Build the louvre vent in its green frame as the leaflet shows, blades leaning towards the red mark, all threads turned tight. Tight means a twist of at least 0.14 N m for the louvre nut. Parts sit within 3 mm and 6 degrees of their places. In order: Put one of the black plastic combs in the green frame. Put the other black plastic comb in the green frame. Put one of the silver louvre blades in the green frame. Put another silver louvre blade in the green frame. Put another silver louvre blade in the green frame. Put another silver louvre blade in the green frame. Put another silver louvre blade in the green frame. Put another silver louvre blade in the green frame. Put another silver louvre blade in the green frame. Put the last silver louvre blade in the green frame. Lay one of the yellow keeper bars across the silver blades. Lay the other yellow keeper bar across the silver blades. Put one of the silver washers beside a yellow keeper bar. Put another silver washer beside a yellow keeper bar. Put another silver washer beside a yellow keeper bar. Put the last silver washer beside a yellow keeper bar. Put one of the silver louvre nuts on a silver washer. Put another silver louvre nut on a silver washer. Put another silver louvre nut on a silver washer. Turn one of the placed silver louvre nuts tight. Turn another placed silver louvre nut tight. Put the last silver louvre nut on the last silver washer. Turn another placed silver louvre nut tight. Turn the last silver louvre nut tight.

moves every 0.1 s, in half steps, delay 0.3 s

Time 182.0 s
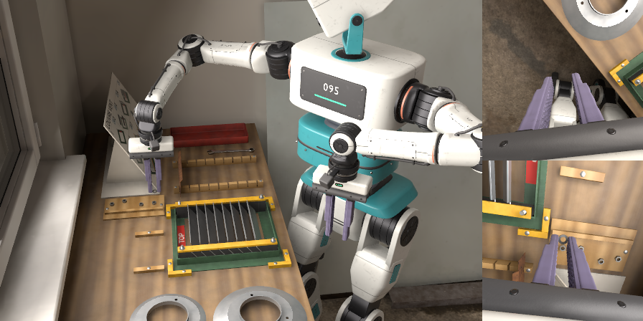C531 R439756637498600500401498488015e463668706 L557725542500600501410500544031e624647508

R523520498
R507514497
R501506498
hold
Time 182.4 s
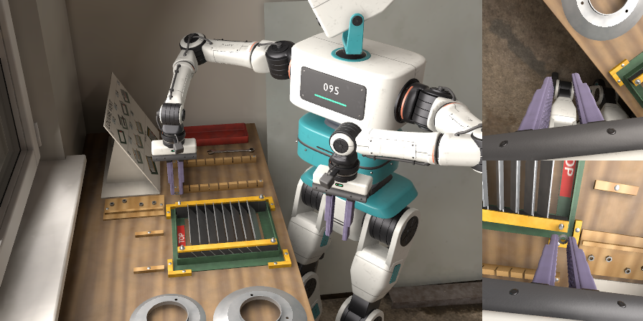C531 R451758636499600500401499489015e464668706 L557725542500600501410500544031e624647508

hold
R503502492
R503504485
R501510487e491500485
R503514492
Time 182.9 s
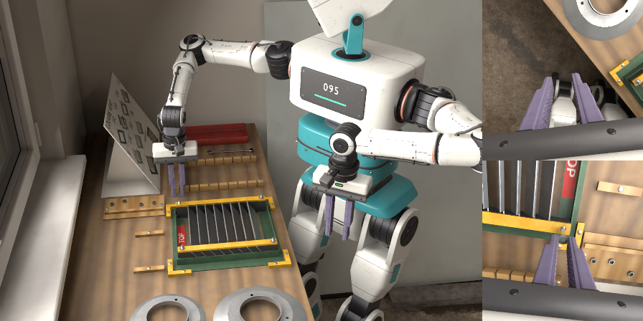C531 R451759636500600500401500489015e463669706 L557725542500600501410500544031e624646508

R500512496
R501512498
R500512500
R500514500
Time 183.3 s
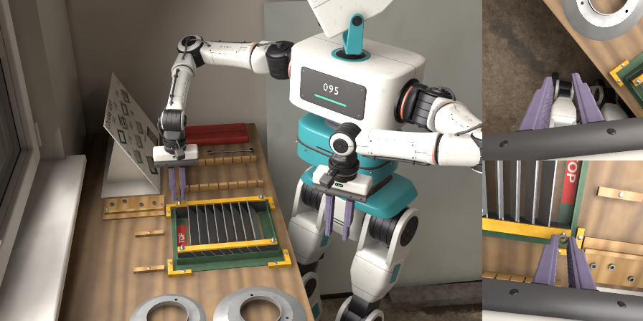C531 R451761633500600500401500489015e462669703 L557725542500600501410500544031e624647508

hold
hold
hold
R500500500500500500510
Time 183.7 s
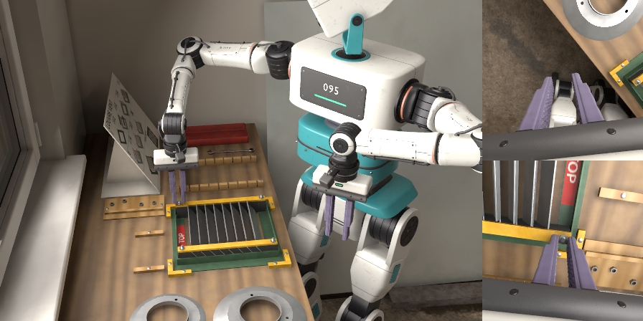C531 R451764633500600500401500488015e462670702 L557725542500600501410500544031e624647508

R500500500500500500504
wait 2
R500498500
R499484502
R493468503
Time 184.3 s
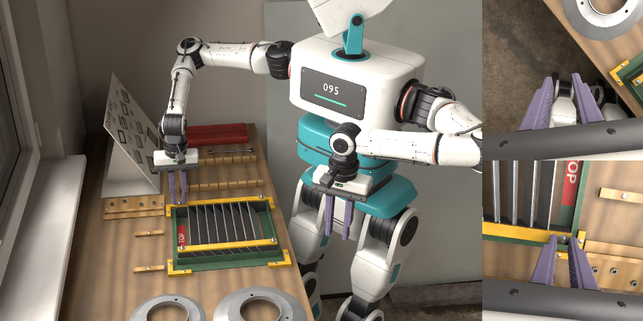C531 R451764633500600500401500488025e462670703 L557725542500600501410500544031e624647508

R460470510503494502500
R422480521505486503500
R395490530508482503500
R383496534509480504500
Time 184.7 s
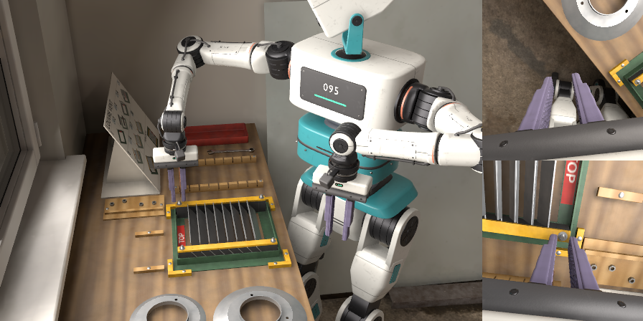C531 R451760633500600500401500489019e462669704 L557725542500600501410500544031e624647508

R378498533509478504500
R377498535508478505500e484502466
R377498535510478507500e482502458
R383504534511478505500e482510448
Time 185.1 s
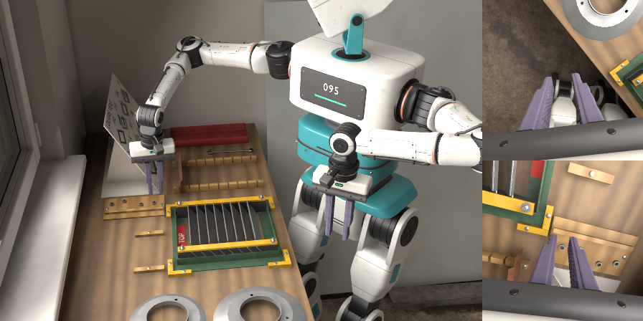C531 R427757640497600506403498474019e460669699 L557725542500600501410500544031e624647508

R409524527511476505500e481516445
R439544517513474506500
R467546510511478505500
R490538505508486503500
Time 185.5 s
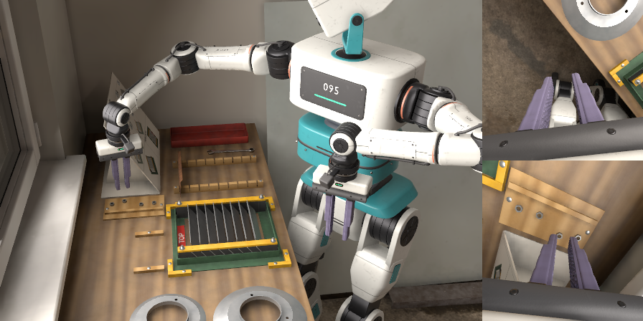C531 R401758647494599512409499458019e456671688 L557725542500600501410500544031e624647508

R497520501505492503500
R500506500
hold
hold
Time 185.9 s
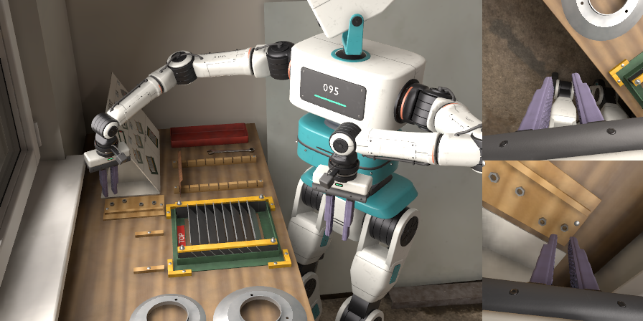C531 R395767649490598518416501446019e455675683 L557725542500600501410500544031e624647508

hold
hold
R499512497
R499524497
R499528497498498499500
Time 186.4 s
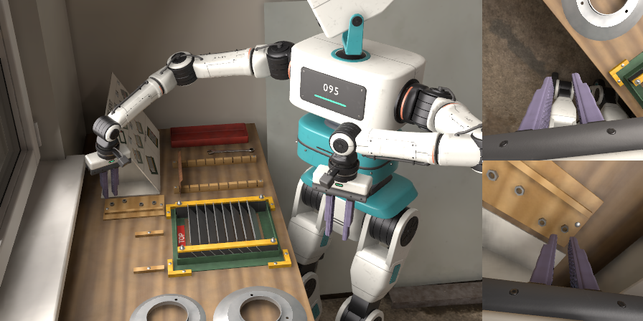C531 R395767649489598518416500445019e456675683 L557725542500600501410500544031e624647508

R501526498
R501520498
R500516500
R500508500
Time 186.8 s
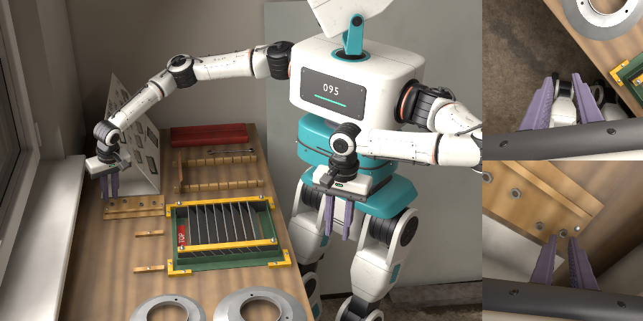C531 R395772648489598517417500445019e456677681 L557725542500600501410500544031e624647508

hold
R500500500
hold
R500500500500500500481
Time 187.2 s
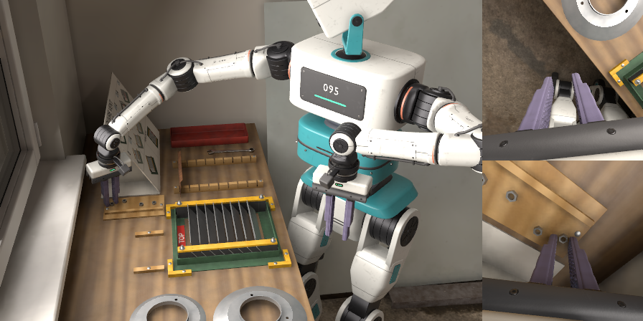C531 R395775648489598517417500445019e456678680 L557725542500600501410500544031e624647508

hold
hold
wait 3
R500498500
R500484500
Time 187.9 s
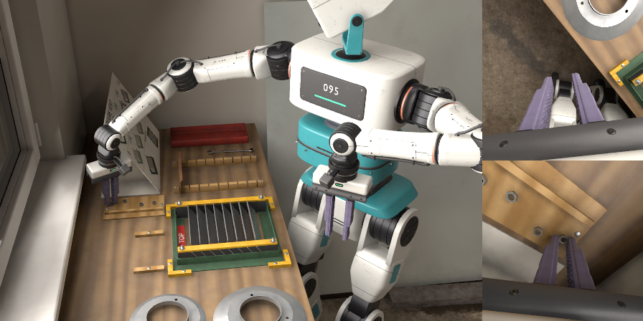C531 R395775648489598517417500445012e456678680 L557725542500600501410500544031e624647508

R500468500
R500446500
R501432498500496500500
R513434487503472495500
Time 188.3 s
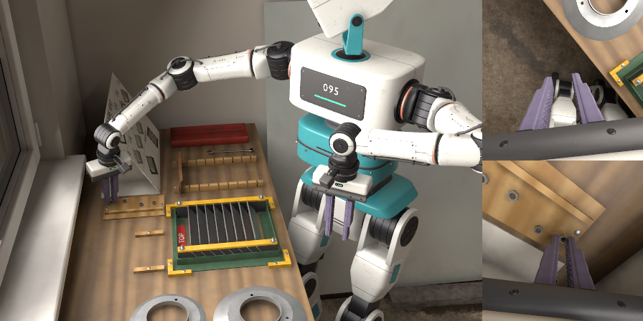C531 R395771648489598517417500445012e456677682 L557725542500600501410500544031e624647508

R527448472508444488500e498474506
R540470457511418483500e495482492
R548490448512400477500e495492482
R554500447512394474500e496498481
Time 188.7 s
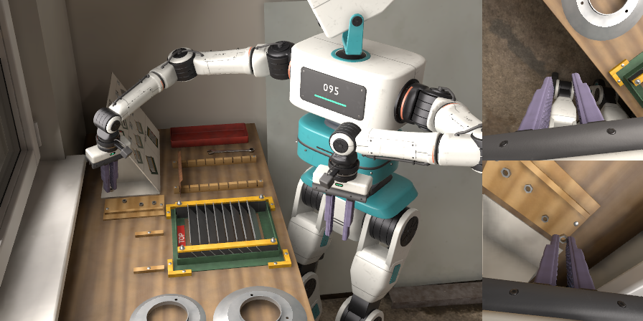C531 R398757645488598517431504428012e456671686 L557725542500600501410500544031e624647508

R553498444509392475500e496500481
R553500444509390475500e494500472
R553500444508390477500e493502470
R553498444508390477500e495500471
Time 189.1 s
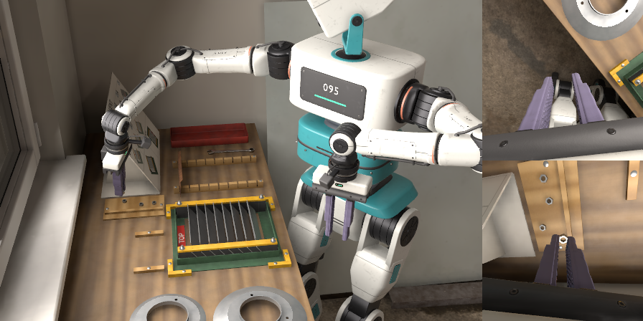C531 R409756633492598517504518402012e455670682 L557725542500600501410500544031e624647508

R553500444506390476500e496502469
R553500444506390476500e495500463
R553500444505390474500e496498462
R552498445504390476500
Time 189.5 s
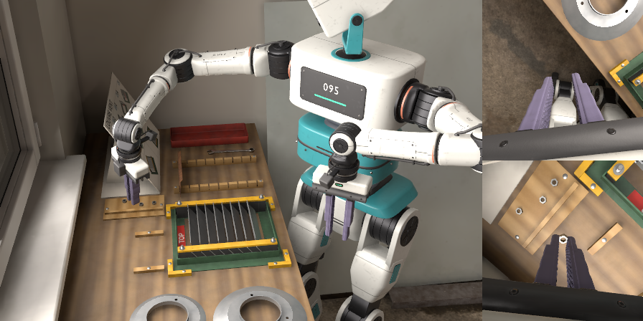C531 R421756621495598518578515440012e454670676 L557725542500600501410500544031e624646508

R552498445504390476500
R553500444502390475500
R553498444502390475500e501500451
R553498444501390477500e502498449
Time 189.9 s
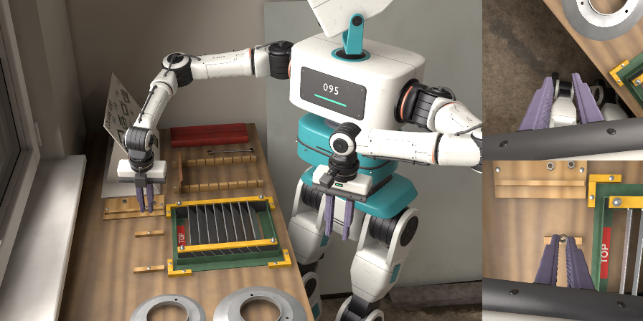C531 R433756609497598518598499519012e453670667 L557725542500600501410500544031e624646508

R553498444499390476500e504502453
R552500445497390475500e505504451
R550498444497390475500e508502451
R551498443497390475500e511504445
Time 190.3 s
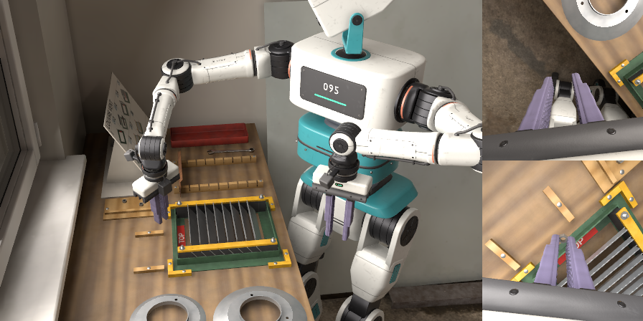C531 R444755599500598519559485579012e454670659 L557725542500600501410500544031e624646508

R551500447496390476500e513508451
R538506463495392475500e510508466
R520510480495394475500e507506478
R507512493494404477500e503506488
